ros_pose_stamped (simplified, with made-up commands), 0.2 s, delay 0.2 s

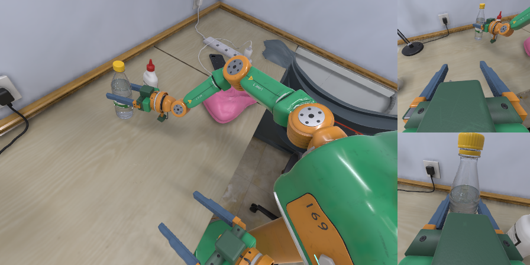R 446 -545 119, 82 -54 -16, -55 -83 -2, 57. L 326 -108 199, 45 -77 -45, -86 -51 0, 80. Camera 398 -28 596, -31 -53 -79, -95 25 20
right_pose: {position: {x: 0.4462, y: -0.5449, z: 0.1191}, orientation: {x: 0.727, y: -0.227, z: 0.623, w: 0.179}}
right_gripper: {position: 0.0565}
left_pose: {position: {x: 0.3255, y: -0.1075, z: 0.1992}, orientation: {x: 0.738, y: -0.422, z: 0.456, w: 0.263}}
left_gripper: {position: 0.0799}

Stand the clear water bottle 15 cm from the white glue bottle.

right_pose: {position: {x: 0.4465, y: -0.5439, z: 0.1058}, orientation: {x: 0.728, y: -0.228, z: 0.621, w: 0.179}}
right_gripper: {position: 0.0530}
left_pose: {position: {x: 0.3250, y: -0.1066, z: 0.1995}, orientation: {x: 0.738, y: -0.422, z: 0.457, w: 0.263}}
